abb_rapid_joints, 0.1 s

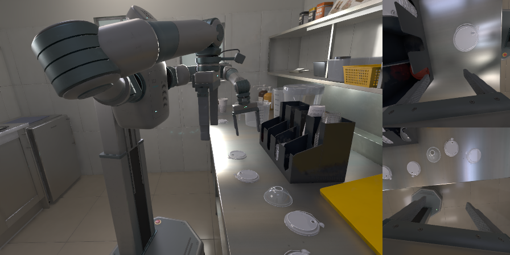R joints 113 63 -90 131 -69 98 -110, 424 -306 304, 0 0 -100, 0 -100 0, 128. L joints 94 55 -107 125 -104 77 -3, 524 281 98, 14 4 -99, -96 -24 -14, 110. Torso joints 756. Base. Camera 543 -890 494, -28 91 -30, 96 27 -6
T_ROB_R: MoveAbsJ [112.6,63.1,-90.4,131.5,-69.2,97.8,-110.2], vmax, fine, tool0;
T_ROB_R: g_MoveTo 128.0;
T_ROB_L: MoveAbsJ [94.3,54.6,-107.1,124.8,-104.4,76.8,-3.3], vmax, fine, tool0;
T_ROB_L: g_MoveTo 109.7;
Set_torso [755.7];
Set_base [0.0,0.0,0.0];

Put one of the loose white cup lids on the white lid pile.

T_ROB_R: MoveAbsJ [112.6,63.1,-90.4,131.5,-69.2,97.8,-110.1], vmax, fine, tool0;
T_ROB_L: MoveAbsJ [94.5,62.5,-107.8,131.7,-105.7,78.5,1.1], vmax, fine, tool0;
Set_base [-0.1,0.0,0.0];
